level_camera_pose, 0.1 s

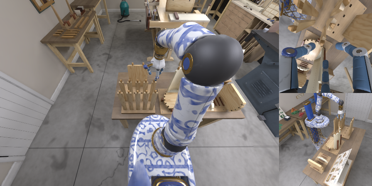R 111 491 457, -1 100 0, 0 0 100, 58, tips 0 -37 146, 32 19 146, -32 19 147. Base. Head 0 58. Camera 861, 0 85 53, 100 0 0
R528623364499600500500500600058t500500500i500500500m500500500 B500500500 E500500

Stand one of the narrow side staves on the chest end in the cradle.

R528629364499600500500500600049t500505500i496498500m504497500
